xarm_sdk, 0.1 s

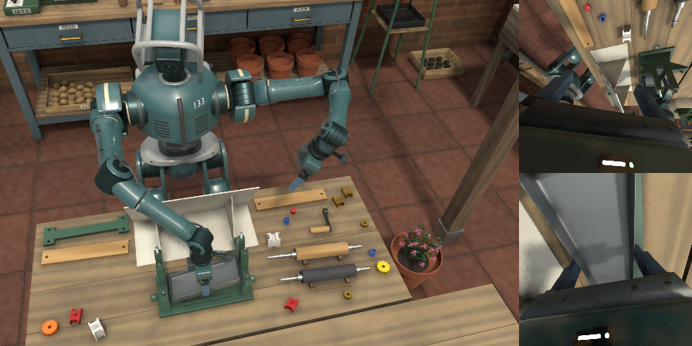R 527 -7 57, -1 1 -100, 100 -2 -1, 90. L 374 323 315, -22 -37 -90, 87 -50 -1, 110. Base. Camera 1306 -87 1372, -66 20 -73, 25 97 5
right.set_servo_cartesian([527.1, -6.8, 57.2, -179.5, -0.3, 88.6])
right.set_gripper_position(695)
left.set_servo_cartesian([374.3, 323.1, 314.7, -179.5, 25.3, 60.5])
left.set_gripper_position(850)
base.move(0.0, 0.0, 0.0)

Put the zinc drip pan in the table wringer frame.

right.set_servo_cartesian([526.1, -6.7, 44.2, -179.3, -0.7, 88.6])
right.set_gripper_position(647)
left.set_servo_cartesian([374.1, 323.2, 314.8, -179.5, 25.3, 60.5])
base.move(-0.1, 0.0, 0.0)
